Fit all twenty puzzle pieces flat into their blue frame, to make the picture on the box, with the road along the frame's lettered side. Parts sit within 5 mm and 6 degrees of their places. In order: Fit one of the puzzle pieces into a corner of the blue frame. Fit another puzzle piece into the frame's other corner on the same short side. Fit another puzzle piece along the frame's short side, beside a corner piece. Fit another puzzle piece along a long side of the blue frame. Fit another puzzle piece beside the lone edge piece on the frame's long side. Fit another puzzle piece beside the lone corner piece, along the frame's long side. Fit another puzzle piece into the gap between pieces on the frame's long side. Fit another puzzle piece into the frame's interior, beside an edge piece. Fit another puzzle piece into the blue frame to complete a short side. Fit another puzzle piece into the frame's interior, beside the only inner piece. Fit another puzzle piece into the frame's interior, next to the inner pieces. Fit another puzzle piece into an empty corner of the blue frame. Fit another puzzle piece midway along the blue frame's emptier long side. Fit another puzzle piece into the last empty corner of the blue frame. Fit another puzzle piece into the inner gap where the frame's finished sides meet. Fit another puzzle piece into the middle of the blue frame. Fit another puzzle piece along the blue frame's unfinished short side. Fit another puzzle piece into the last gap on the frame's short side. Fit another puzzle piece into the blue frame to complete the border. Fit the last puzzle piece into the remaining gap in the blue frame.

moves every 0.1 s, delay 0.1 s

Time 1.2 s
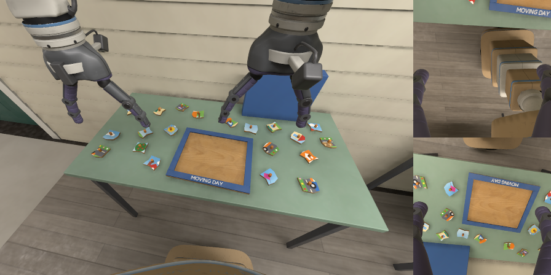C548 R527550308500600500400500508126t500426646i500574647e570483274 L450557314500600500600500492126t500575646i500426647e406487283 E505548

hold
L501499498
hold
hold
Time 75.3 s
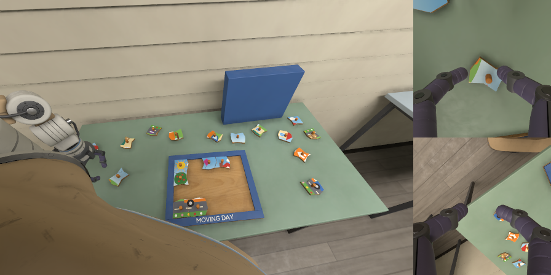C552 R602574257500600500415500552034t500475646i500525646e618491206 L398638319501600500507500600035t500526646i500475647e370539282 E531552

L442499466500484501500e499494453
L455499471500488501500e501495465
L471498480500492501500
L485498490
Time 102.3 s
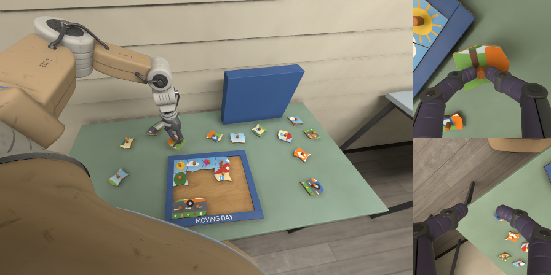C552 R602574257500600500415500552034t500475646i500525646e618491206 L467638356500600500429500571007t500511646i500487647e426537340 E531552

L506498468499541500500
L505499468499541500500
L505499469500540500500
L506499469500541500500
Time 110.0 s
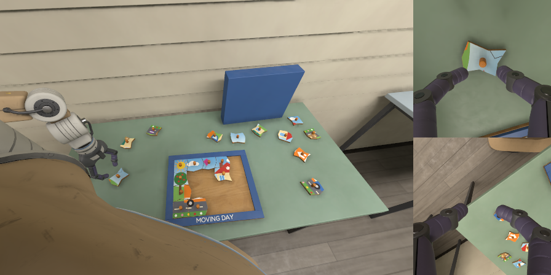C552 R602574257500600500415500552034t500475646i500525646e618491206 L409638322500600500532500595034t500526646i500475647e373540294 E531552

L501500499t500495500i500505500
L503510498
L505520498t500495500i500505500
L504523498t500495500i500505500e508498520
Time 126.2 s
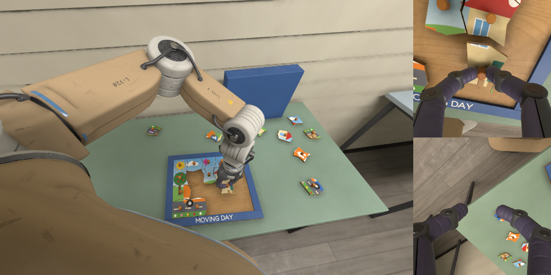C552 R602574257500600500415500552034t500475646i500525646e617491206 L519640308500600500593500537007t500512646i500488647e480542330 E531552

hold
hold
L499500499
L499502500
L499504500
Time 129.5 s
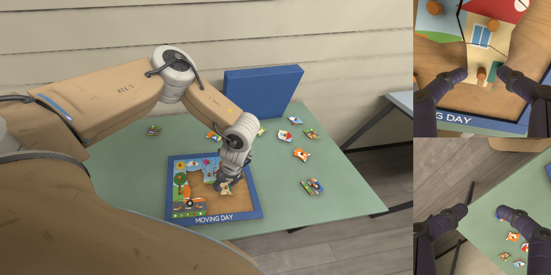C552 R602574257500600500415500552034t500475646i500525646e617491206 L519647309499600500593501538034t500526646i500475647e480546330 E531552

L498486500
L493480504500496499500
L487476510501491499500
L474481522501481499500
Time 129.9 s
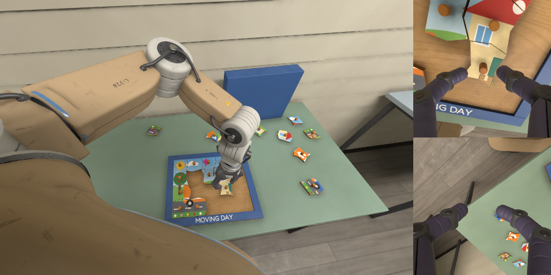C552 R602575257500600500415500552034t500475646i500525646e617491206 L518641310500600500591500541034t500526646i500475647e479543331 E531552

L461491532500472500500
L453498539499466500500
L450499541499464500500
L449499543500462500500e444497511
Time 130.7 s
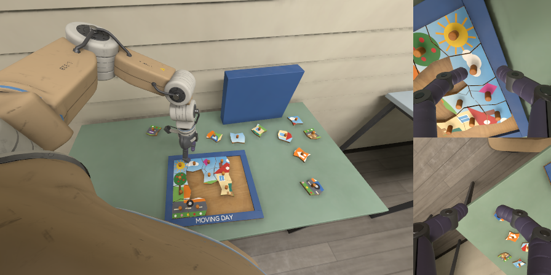C552 R602574257500600500415500552034t500475646i500525646e618491206 L482638341501600500521499598034t500526646i500475647e438539342 E531552

L450499542500463501500
L450499542500463500500
L451499542500463500500e476499493
L450498542500463500500e483499495
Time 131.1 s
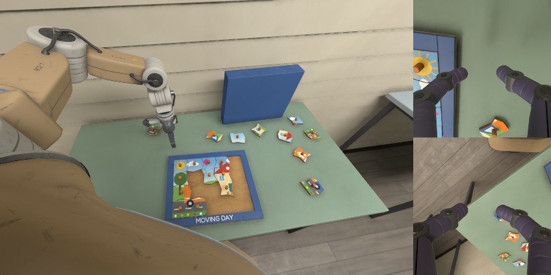C552 R602574257500600500415500552034t500475646i500525646e618491206 L461638359501600500467501595034t500526646i500475647e421540339 E531552

L452498541501463500500
L451498541501463501500
L454498538501466501500
L464498529501473501500
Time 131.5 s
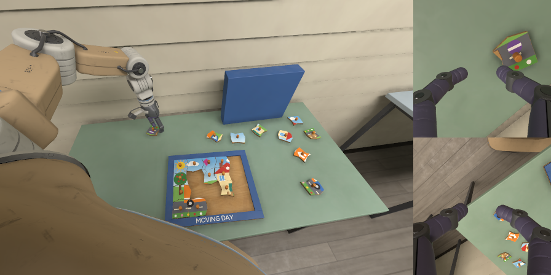C552 R602574257500600500415500552034t500475646i500525646e618491206 L441638377501600500424501565034t500526646i500475647e416540337 E531552

L477498519501482500500
L489498509501491500500
L497498503
hold
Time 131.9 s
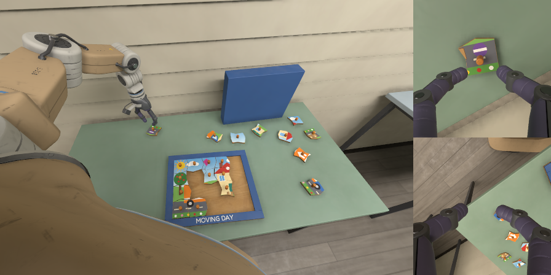C552 R602574257500600500415500552034t500475646i500525646e618491205 L432638384501600500411501546034t500526646i500475647e418542337 E531552

hold
hold
hold
L501498498
L502498497
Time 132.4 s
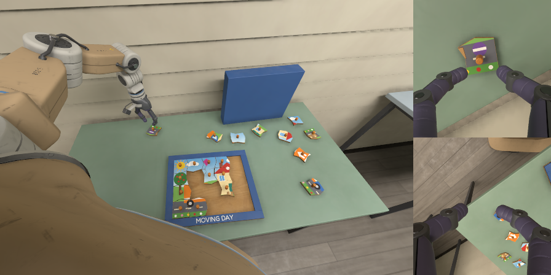C552 R602574257500600500415500552034t500475646i500525646e618491206 L432638384501600501411501546034t500526646i500475647e418542337 E531552

hold
hold
L501500498t500498500i500502500
L502509499499500501500t500494500i500506500
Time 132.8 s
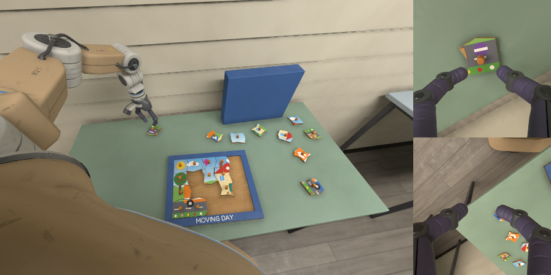C552 R602574257500600500415500552034t500475646i500525646e618491206 L433638384501600501411500546034t500526646i500475647e418542337 E531552

L503519499
L503523499t500494500i500506500
L502521499t500494500i500506500
L501513499t500494500i500506500
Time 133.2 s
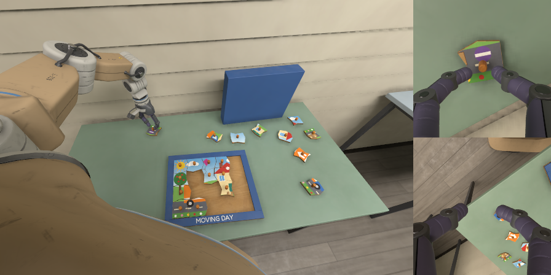C552 R602574257500600500415500552034t500475646i500525646e618491205 L434646384500600499411500546021t500519646i500481647e422547338 E531552

L500506498t500494500i500506500
L500501498t500494500i500506500
Lt500494500i500506500
Lt500498499i500503499
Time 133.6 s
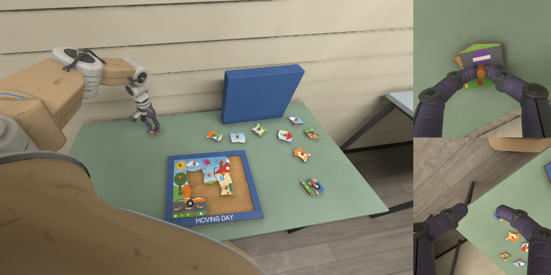C552 R602574257500600500415500552034t500475646i500525646e618491205 L434649384500600500411500546009t500512647i500487647e424550338 E531552

Lt500495497i500508496
hold
Lt500493498i500509497
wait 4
L500493498
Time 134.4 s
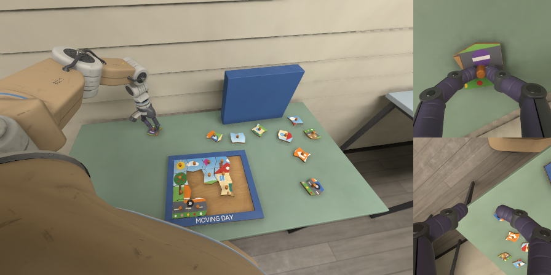C552 R602574257500600500415500552034t500475646i500525646e618491206 L434649384500600500411500546007t500511647i500487647e424550338 E531552

L501486497500501500500
L504478493500505500500
L510475486501512500500
L519477474500524500500
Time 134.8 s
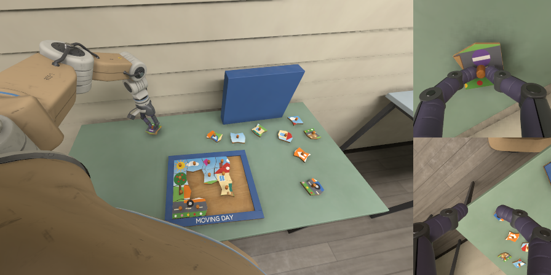C552 R602574257500600500415500552034t500475646i500525646e618491205 L435643383500600500413500550007t500511647i500487647e421546338 E531552

L527482463500535500500e485482497
L532490458500540500500
L534495455499543500500
L534499455499544501500
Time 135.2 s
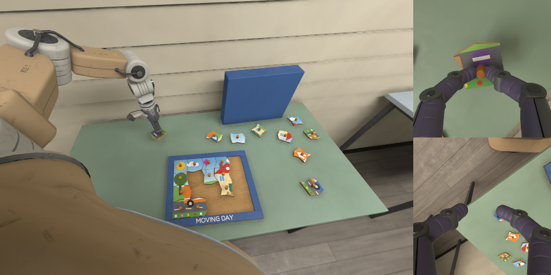C552 R602575257500600500415500552034t500475646i500525646e618491206 L446638369500600501447499585007t500511647i500487647e413540336 E531552

L535499455499544500500
L534499455499543500500
L534498454499544500500e522497508
L533498456499543500500e528496509
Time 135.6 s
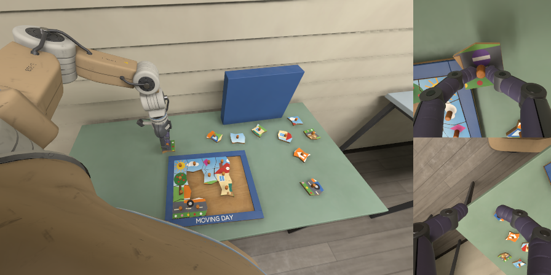C552 R602575257500600500415500552034t500475646i500525646e618491206 L460638350499600501508499600007t500511647i500487647e416539337 E531552

L534498456499542500500
L535499455499543500500
L534499455499543500500
L534499455499544500500
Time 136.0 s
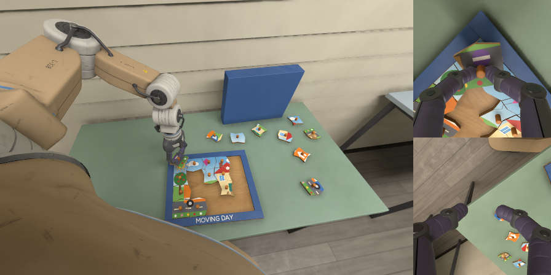C552 R602574257500600500415500552034t500475646i500525646e618491206 L474638332499600501564500576007t500511647i500487647e429538341 E531552

L533499455499543500500
L533499456499543500500
L533499456499543500500e555503493
L533499456499542499500e555502488
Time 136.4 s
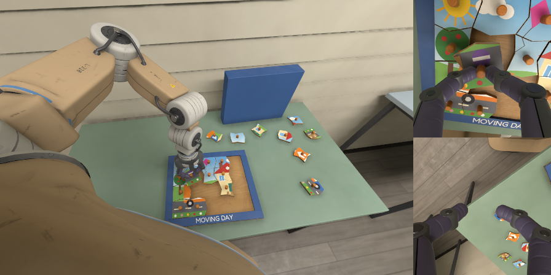C552 R602574257500600500415500552034t500475646i500525646e617491206 L488638314499600501597501524007t500511647i500487647e450540341 E531552

L534499455499543499500e557502482
L532499457500542500500
L529499460500539500500
L522498469499530500500
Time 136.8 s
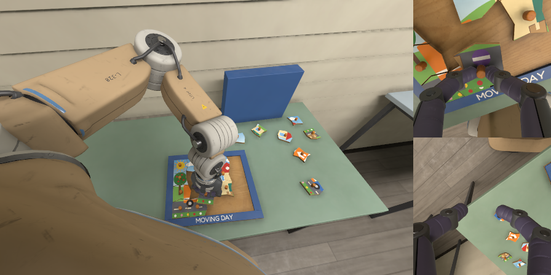C552 R602575257500600500415500552034t500475646i500525646e617491206 L502638296499600501593501464007t500511647i500487647e473541334 E531552

L513498481499518499500
L506499491500509499500
hold
hold
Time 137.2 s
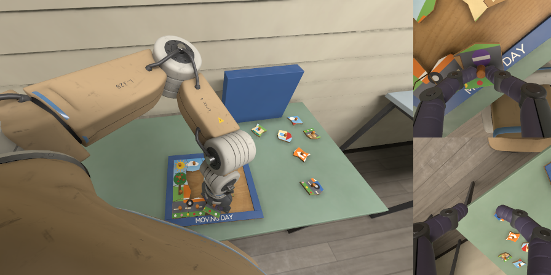C552 R602574257500600500415500552034t500475646i500525646e617491206 L507638289499600500582501442007t500511647i500487647e483541328 E531552

hold
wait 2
L498499501
L497499501
hold
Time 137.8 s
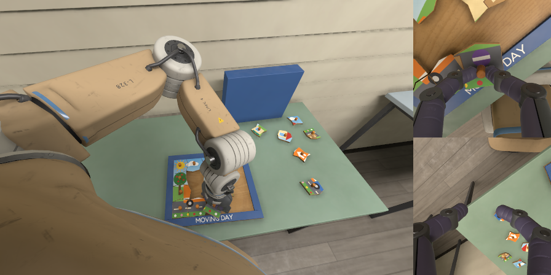C552 R602575257500600500415500552034t500475646i500525646e617491206 L507638290500600500582501443007t500511647i500487647e483541328 E531552

L498499500
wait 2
B501498503
B504491512
B510481526
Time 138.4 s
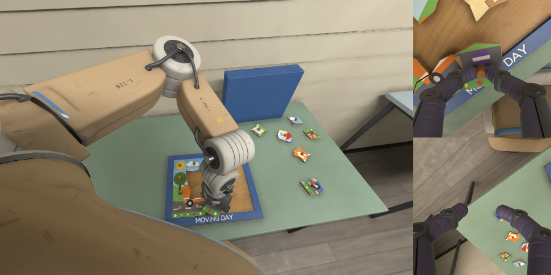C552 R602574257500600500415500552034t500475646i500525646e617491206 L507638290500600500582500443007t500511647i500487647e483541328 E531552

B516471541
B521461554
B525454564
B529449571
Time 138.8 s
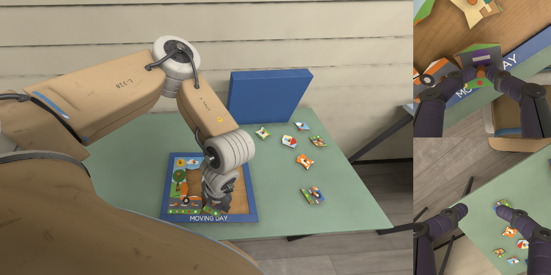C552 R602574257500600500415500552034t500475646i500525646e618491206 L507638290500600500582500443007t500511647i500487647e484541329 E531552

B531446576
B531445577
B530446575
B527452566
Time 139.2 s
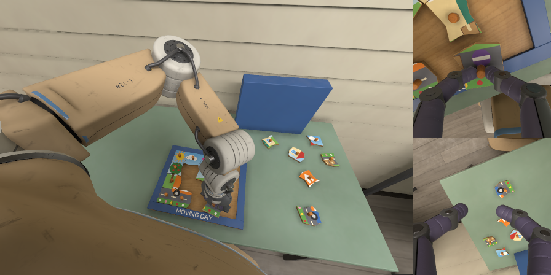C552 R602575257500600500415500552034t500475646i500525646e617491207 L507638290500600500582501443007t500511647i500487647e483541329 E531552

B523459557
B518467545
B512476533
B506488517
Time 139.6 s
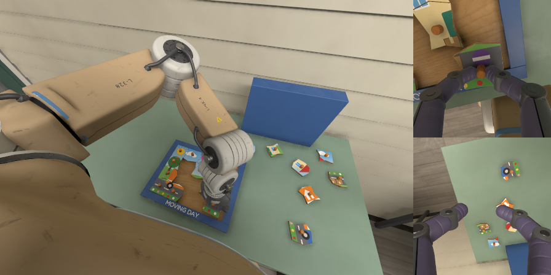C552 R601575257500600500415500552034t500475646i500525646e616491206 L506638290500600500582501443007t500511647i500487647e482541329 E531552

hold
hold
hold
hold
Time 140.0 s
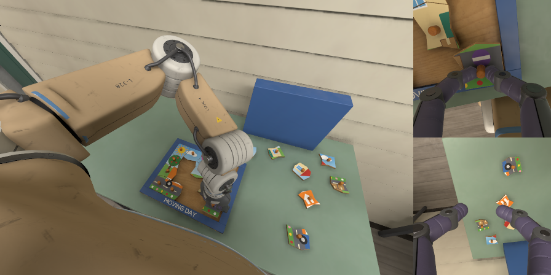C552 R601574257500600500415500552034t500475646i500525646e617491206 L506638290500600500582500443007t500511647i500487647e483541329 E531552

hold
hold
hold
hold
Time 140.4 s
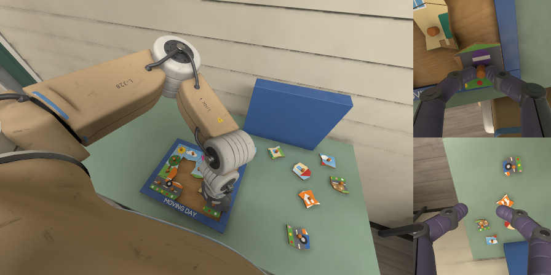C552 R602575257500600500415500552034t500475646i500525646e617491206 L507638290499600500582501443007t500511647i500487647e483541328 E531552

L499501499
L500503499
L500504499
L499505499
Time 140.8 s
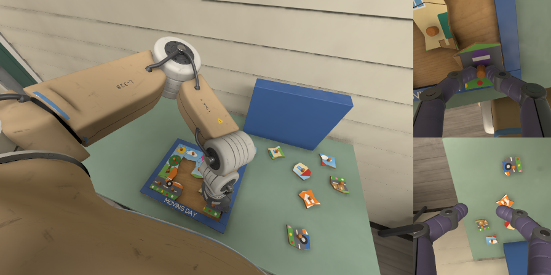C552 R602575257500600500415500552034t500475646i500525646e617491206 L507639290500600500582501443007t500511647i500487647e483542328 E531552

L498505498
L499505498500499499500
L500504499
L500505499
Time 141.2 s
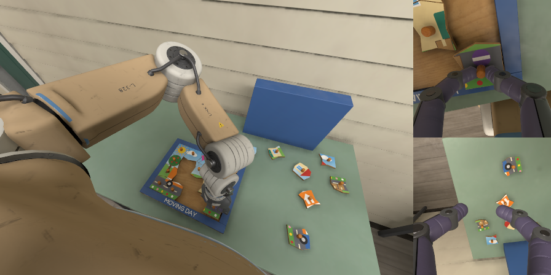C552 R602575257500600500415500552034t500475646i500525646e617491206 L507641289500600500582500443007t500511647i500487647e484544328 E531552

L499505499
L499505499
L499504499
L499505499
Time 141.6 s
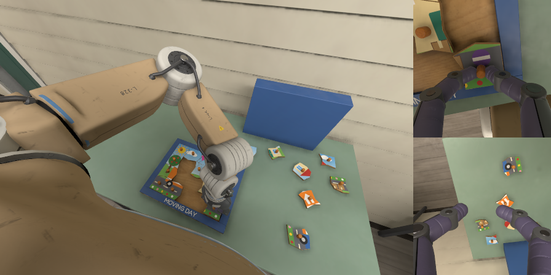C552 R602575257500600500415500552034t500475646i500525646e617491206 L507644289500600500583500444007t500511647i500487647e484546327 E531552

L499505499
L499504498
L499503498
L499502499
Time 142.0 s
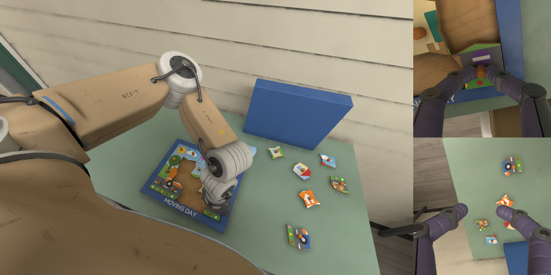C552 R602575257500600500415500552034t500475646i500525646e617491206 L507646289500600500583500444007t500511647i500487647e484548327 E531552

hold
hold
R496506501500499500500 Lt500496498i500508497
R492515502500497500500 L499499500t500498499i500503499
